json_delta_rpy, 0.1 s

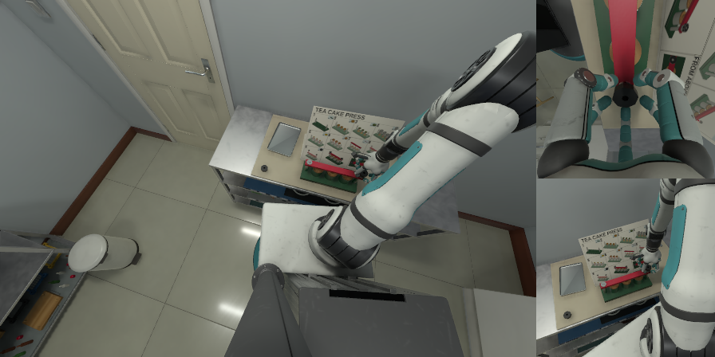R 398 -247 148, 1 0 -100, 38 -93 0, 48, tips 0 -32 146, 31 -10 147, 19 26 146, -19 26 147, -31 -10 146. Base. Camera 1 189 920, 40 2 -91, 6 -100 0

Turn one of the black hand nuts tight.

{"arm": {"position": {"x": -0.1, "y": 0.9, "z": 0.1}, "rotation": {"roll": 0.1, "pitch": -0.2, "yaw": 11.0}}}
